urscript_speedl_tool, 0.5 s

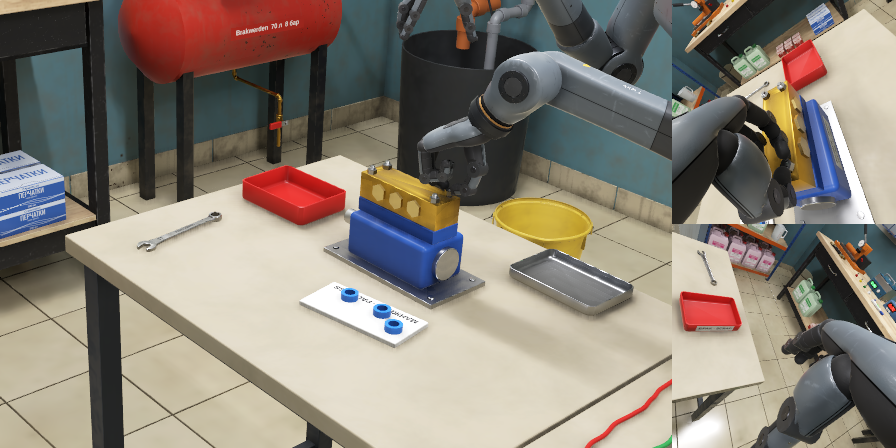R 207 524 1915, 0 100 0, -100 0 3, 96, tips 17 -13 122, 29 106 123, 6 107 125, -18 107 121. L 196 642 1483, 1 100 0, 86 -1 -51, 0, tips 16 -34 107, 25 -57 109, 6 -44 69, -13 -40 61. Base. Camera 787, 2 43 90, 100 -5 0

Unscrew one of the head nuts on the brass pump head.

speedl(in_tool([0.000, 0.000, 0.000, 0.00, 0.00, 0.00]), a=5) # right
rq_move(0) # right
set_thumb([0.000, 0.000, 0.000]) # right
set_index([0.000, 0.000, 0.000]) # right
set_middle([0.000, 0.000, 0.000]) # right
set_ring([0.000, 0.000, 0.000]) # right
speedl(in_tool([0.000, 0.006, -0.001, 0.02, 0.01, -1.52]), a=5) # left
rq_move(250) # left
set_thumb([-0.008, 0.032, 0.015]) # left
set_index([0.002, -0.035, 0.020]) # left
set_middle([0.000, 0.000, 0.003]) # left
set_ring([0.000, 0.000, 0.003]) # left
set_base([0.000, 0.000, 0.000])
